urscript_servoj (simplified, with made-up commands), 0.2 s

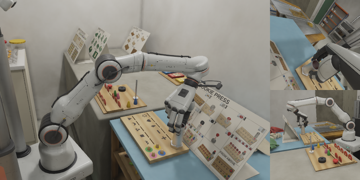R joints 26 34 62 -85 151 78, 510 -328 948, 0 0 -100, -99 -16 0, 42, tips 22 34 177, 34 97 179, 9 97 178, -14 61 79, -31 59 72. Torso joints 356. Base. Camera -196 -792 1520, 60 67 -44, 76 -65 6
servoj([0.4599, 0.6021, 1.0781, -1.4802, 2.6330, 1.3686])
rq_move(177)
set_thumb([0.022, 0.034, 0.177])
set_index([0.034, 0.097, 0.179])
set_middle([0.009, 0.097, 0.178])
set_ring([-0.014, 0.061, 0.079])
set_little([-0.031, 0.059, 0.072])
set_torso([0.356])
set_base([0.000, 0.000, 0.0000])

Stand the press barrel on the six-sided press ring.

servoj([0.4372, 0.5056, 1.2186, -1.3312, 2.3479, 1.4187])
rq_move(167)
set_thumb([0.022, 0.030, 0.177])
set_index([0.034, 0.101, 0.179])
set_middle([0.009, 0.101, 0.178])
set_ring([-0.015, 0.061, 0.080])
set_little([-0.030, 0.059, 0.073])
set_base([0.000, 0.000, -0.0002])
